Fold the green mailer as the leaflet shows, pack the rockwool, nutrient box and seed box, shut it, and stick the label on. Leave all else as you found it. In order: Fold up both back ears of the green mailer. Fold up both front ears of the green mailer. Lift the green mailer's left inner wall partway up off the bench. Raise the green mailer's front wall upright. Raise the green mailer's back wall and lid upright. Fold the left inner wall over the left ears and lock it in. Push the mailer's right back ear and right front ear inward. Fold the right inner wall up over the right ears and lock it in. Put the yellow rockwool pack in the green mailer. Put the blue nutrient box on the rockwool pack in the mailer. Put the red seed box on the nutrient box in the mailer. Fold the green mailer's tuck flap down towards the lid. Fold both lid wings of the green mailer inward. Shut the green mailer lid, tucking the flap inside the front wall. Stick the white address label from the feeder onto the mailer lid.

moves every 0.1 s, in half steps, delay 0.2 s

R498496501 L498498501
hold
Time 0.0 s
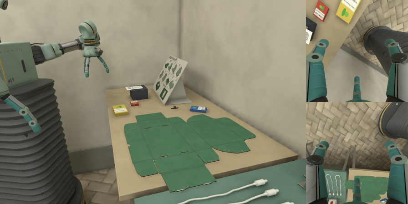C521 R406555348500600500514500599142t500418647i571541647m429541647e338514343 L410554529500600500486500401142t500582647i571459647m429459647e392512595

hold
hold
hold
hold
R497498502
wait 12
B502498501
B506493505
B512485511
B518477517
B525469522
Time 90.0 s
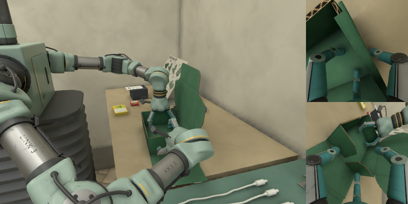C521 R515594398485544589582455536096t500444647i548528647m452528647e467568302 L505608459500600502482498598069t500542643i536480643m462477644e451540504

Li505501502
Lt500498500
Lm505505500
R498498504
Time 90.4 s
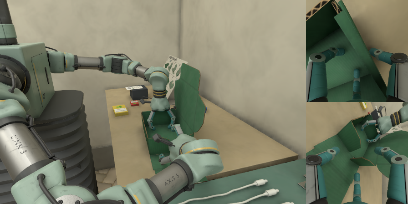C521 R516594391485544589582455536096t500444647i548528647m452528647e466567300 L505608459501600502483498598069t500542643i536480643m462477644e451540504

R494498525 Lt500498500
R490498556 Lm505505500
R487498581
R486496592
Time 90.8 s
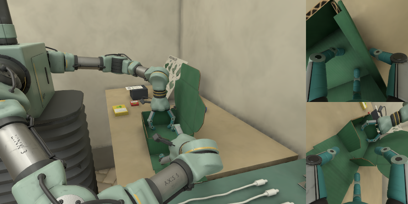C521 R516594394485544589582455536096t500444647i548528647m452528647e466568301 L505608459500600502482498598067t500542644i536480643m464479644e451540504

R486498589
R489496587e520524555
R491498580 Lm502502500
R498498575
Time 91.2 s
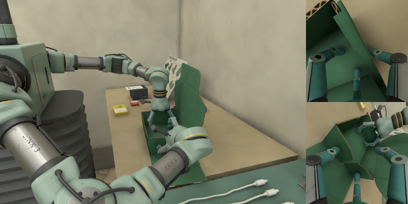C521 R514594408485544589582455536096t500444647i548528647m451528647e470571309 L505608459500600502482498598065t500541644i536479643m465481644e452540504

R502498562
R507498548
R506498531 Lm501501500
R505496519
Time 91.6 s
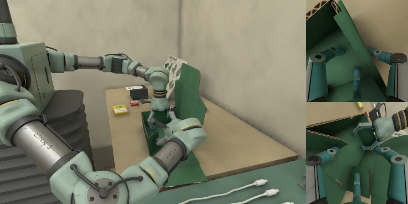C521 R514594419485544589582455536096t500444647i548528647m452528647e473573317 L505608459500600502482498598066t500541644i536479643m465481644e452540504

R503498508
Rm499501500 Lm501500500
R496498488 Lt500498499
R491498469 Lm501500500
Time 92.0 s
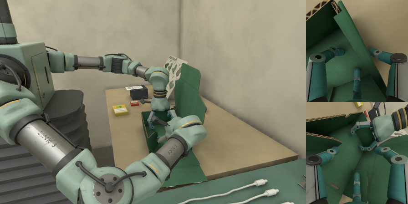C521 R515594421485544589582455536095t500444647i548528647m453526647e474573319 L505608459500600502482498598066t500541644i536479643m465481643e452540504

R491498439m498503499
R492498415
R498498400 Lt500499500m500500501
R503498396500500500500 Li506502502
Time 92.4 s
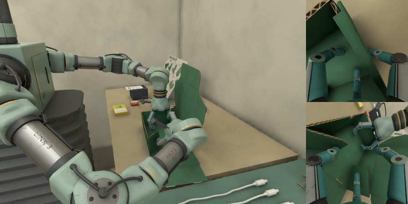C521 R514594413485544589582455536096t500444647i548528647m451528646e471572312 L505608459500600502482498598066t500541643i536479643m465480643e452540504

R506498419m500499500 Lm500499501
R503498455
hold
hold
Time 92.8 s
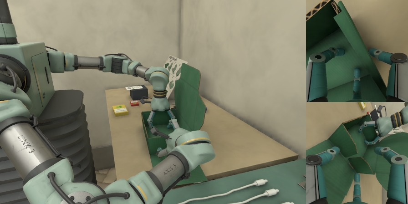C521 R515594398486544589582455536097t500444647i548528647m450528646e467569304 L505608459500600502482498598066t500541643i535479643m465480643e452540504

Lt500498500
Lm499498501
hold
R499496498499498498500t500504500i496497500m505497500
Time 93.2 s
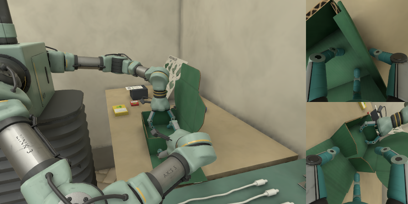C521 R515594398485544589582455536097t500444647i548528647m451528646e467569303 L505608459500600502482498598066t500541643i536479643m465480643e452540504

R500490487494492492500t500511500i490494500m511494501 Lt500498499
R504482472486484483500t500511500i490494499m511494499
R505476458478474474500t500510497i490494495m511494495
R506476449473468468500t500510492i490494490m510494490 Lm498497501
R509478443469460463500t500511488i489494487m511494487
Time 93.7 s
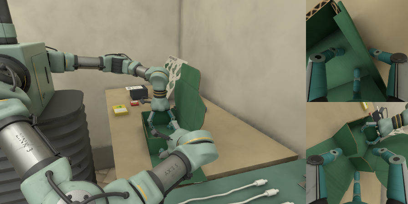C521 R515592395483549586577452542075t500454647i540523646m460523646e469565302 L505608459500600502482498598066t500541643i536479643m465480643e452540504

R514484436465456459500t500511492i497498500m503499500 Li507503503
R519496437461452457500t500509498i491495498m509495498
R523508439459450454500t500499500i498499497m502499497
R524520443459450454500t500497499i499499494m501499494 Lt500498500
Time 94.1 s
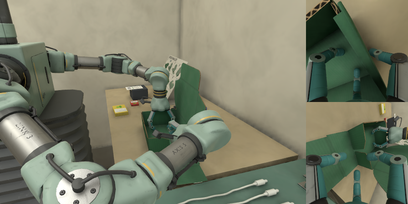C521 R517590385478567571553448566051t500468636i530517638m470517638e474554302 L505608459500600502482498598066t500541643i535479643m465480643e452540504

R521528448460452452500t500498496i502501496m498501496
R515534461464454457500t500501497 Li507503502
R509538473467458460500
R503538485471466466500 Lm497497502
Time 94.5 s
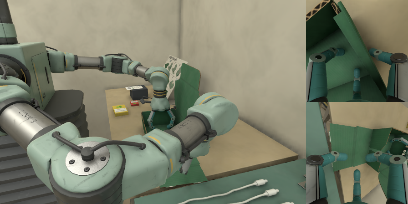C521 R521594374482587547518456588047t500467634i527515633m473516633e477546303 L505608459499600502482498598066t500541643i535479644m465480643e452540504

R501536492476472473500t500501499 Li508503502m497496502
R498530494481478479500
R499524496485482484500
hold
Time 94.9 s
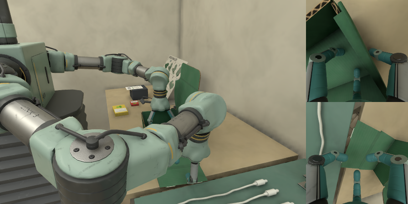C521 R522601371492595529492470595047t500468633i527516632m473516632e478545303 L505608459500600502482498598066t500541643i536479644m465480643e452540504

hold
R497498502499498498500
R497498502 Li508504502m496496501
hold
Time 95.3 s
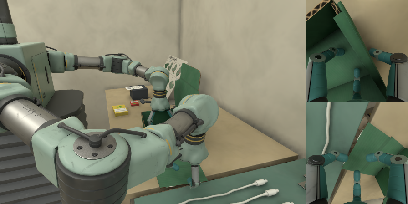C521 R523604370496597524484476596047t500469632i527516632m473516632e478545304 L505608459500600502482498598066t500541643i536479644m465480644e451540504

R498502501
R498516501
R498528504
R498532504
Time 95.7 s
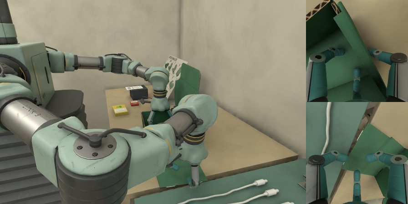C521 R522604370496597524484476596047t500469632i527516632m473516632e478546304 L505608459500600502482498598066t500541643i536479643m465480643e452540504

R496526505 Lm495495501
R498516507
R497508510
R498502514
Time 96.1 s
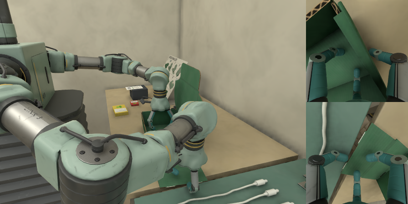C521 R522609370496597524484476596047t500469632i527516632m473516632e477548304 L505608459500600502482498598066t500541643i536479643m465479643e452540504

R495500516
R494500515
R496498511t500499501 Li509505501m497497501
R496492508503500500500 Lm497498501
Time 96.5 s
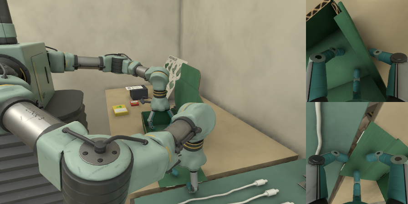C521 R522610372496597524484476596047t500469632i527516632m473516632e478549306 L505608459500600502482498598067t500541643i536479643m463478643e452540504

R496486508506500501500t500500501
R496480505511500501500t500501501 Lm498499501
R498474504517500502500 Li506502502
R498470504522500503500t500504499 Li504502502m499499502
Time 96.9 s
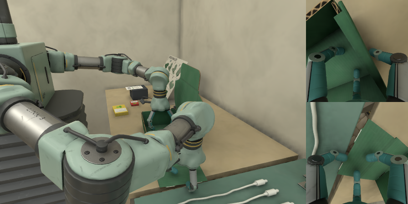C521 R522609373496597525484475595049t500466634i527516632m473516632e478549305 L505608459500600502482498598069t500541643i539481643m463478643e451540504

R498468504526500505500 Lm499500502
R498462507529500505500t500505498 Lm500500502
R497458510535500506500t500506498 Li501501502
R497456515535500506500t500506498 Lt500497499i499498502m500500501
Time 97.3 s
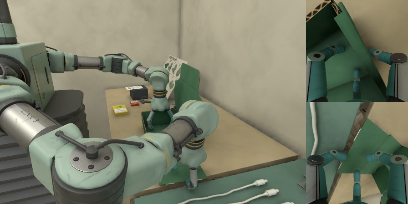C521 R522605373494593537485463592049t500465634i527516632m473516632e475549301 L505608459500600502482498598070t500541643i541483643m463478644e451540504

R496456521538500506500 Li498497502
R494458528535500506500t500506498 Li497497502m501501501
R493462531532498505500t500506498 Li497496502
R493468533 Li497498502
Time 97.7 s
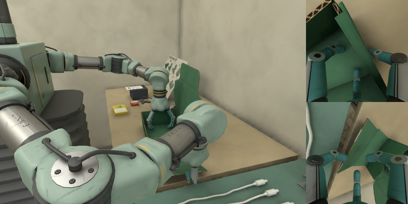C521 R522597375492584554487446583048t500468632i527516632m473516632e472550298 L505608459500600502482498598070t500541643i541483643m462478644e451540504

R491476535t500503501 Lm502502500
R493490536506500501500t500501502 Li496497501m503502500
R491500537t500499502
R491494540t500497503 Li495496501m504502500
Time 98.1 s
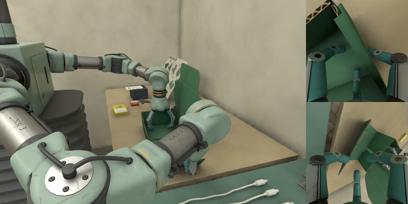C521 R521592380490577563487437576044t500473630i527516632m473516632e472551299 L504608459500600502483498598069t500541643i540483644m462478644e451540504

R490480546t500494505 Li494496501m504503500
R489464554t500492506 Lm505503500
R489452557t500492506 Li493495501m505503500
R487444561 Lm505503500
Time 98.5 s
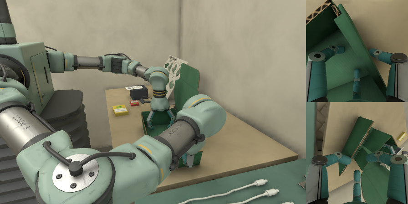C521 R520589385490577563487436576043t500474630i527516632m473516632e475551302 L504608459500600502483498599069t500541643i540483643m462478643e451540504

R486442564500500500500 Li492495501
R487446571 Li492494501m504503501
R488454575t500500499 Lt500498500i493495501
R486462579t500501498
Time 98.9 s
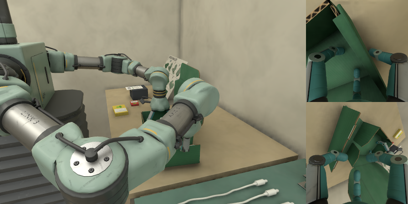C521 R518581396490577563487436576048t500467635i527516632m473516632e479549307 L504608459500600502483498599066t500540643i537480643m465479643e451540504

R484472583 Li494496501
R484484583t500501499
R485492578
R491498553 Lt500498500i498498502
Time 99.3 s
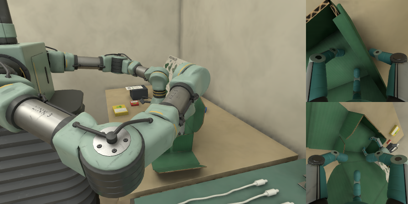C521 R516575409490577563488436576047t500468633i527516632m473516632e485548316 L504608459500600502483498599064t500540643i533478643m465480643e451540504

R494498528
Lm502502501
R498498501 Li500499501
Li501499501m501502500
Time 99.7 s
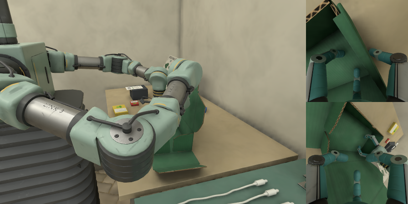C521 R514575417490577563488436576047t500469633i527516632m473516632e487548321 L504608459500600502483498598064t500540643i532477643m465480644e452540504

Li502499501
Lt500498499i503500501
Li503500502m500501501
R501500502 Li504501502m500501501
Li505501502
hold
Li506502502m499501501
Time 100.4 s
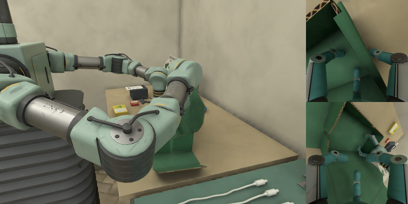C521 R515575417490577563488436576047t500469633i527516632m473516632e487548321 L505608459500600502483498598064t500541643i532477643m466480643e452540504

R497498502 Li507502502m499500501
hold
R501496484497500500500 Li508503502m498500501
R505496458492500499500
R512494425488500497500 Lt500497500i509504503
R515494402483500498500 Li510504503m497499502
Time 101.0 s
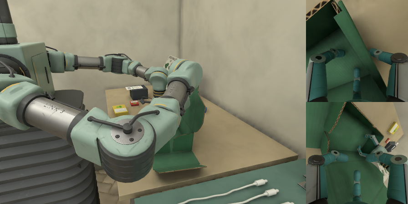C521 R515575416490577563488436576047t500469633i527516632m473516632e486548320 L505608459500600502482498598064t500541643i533477643m466480643e452540504

R517500385479500496500
R519510371476500496500 Li511504502m496499501
R520526366475500497500 Li510503502m496499501
R521538364475500497500
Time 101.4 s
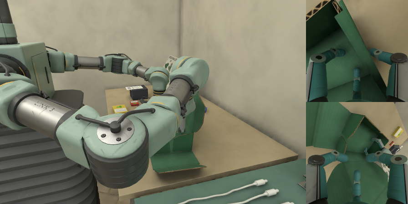C521 R518575399491583555487444582047t500469633i527516632m473516632e482542310 L505608459500600502482498598065t500541643i535479643m466480643e452540504

R518556382475500497500 Lt500496499i508502502m496499501
R513570406475500497500 Lm495498501
R507580441476500496500
R502580470480500498500 Li504500502
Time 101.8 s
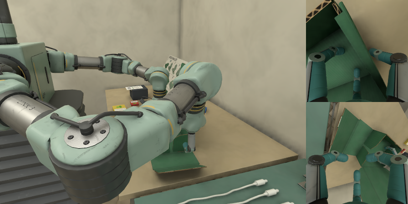C521 R521582377493590543486457589047t500469633i527516632m473516632e477540301 L504608459500600502482498598067t500541643i539481643m465480643e451540504

R499572493485500497500 Li503500502
R500560503489500499500
R498540504493500498500 Li501500503
hold
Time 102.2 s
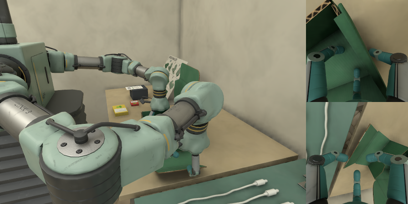C521 R522596371494594533485467593047t500469633i527516632m473516632e476543301 L504608459499600502483498598068t500540643i540482643m465479643e451540504

Li500499503m495498502
R498500501 Lt500497500i499499502
Li498498502
hold
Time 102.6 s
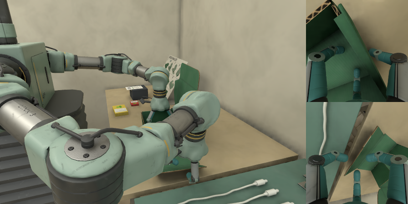C521 R522600371495595531485469594047t500469633i527516632m473516632e476544302 L504608459499600502483498598067t500540643i540481644m464479643e452540504

R497504510 Lt500498499i497498501
R497514522501500502500 Li496497501
R494522535504500502500
R495526542506500501500 Li495497501
R493522543507500499500 Li495496501
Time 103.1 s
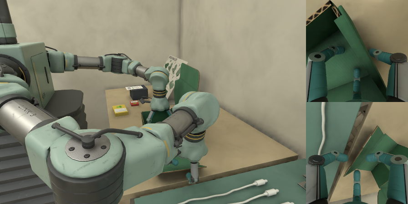C521 R522601373495595531485468594047t500469633i527516632m473516632e477546303 L504608459499600502483498599067t500540643i539481644m464479643e451540504

R492518542508500501500 Li494496501
R494498538511500501500 Lt500499500i493496501
R494476528515500503500 Li493495501
R496452524521500504500 Li492495501
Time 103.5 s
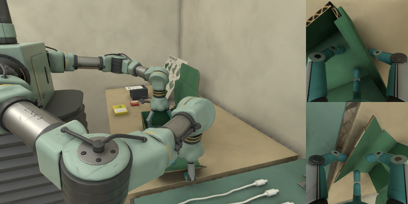C521 R521605380494593535485464592047t500469633i527516632m473516632e478550306 L504608459499600502483498599068t500540643i539481644m464479643e451540504

R496438524526500505500
R493428531532500505500 Li493496501
R492424539535500506500 Lm497499502
R491424550532500505500
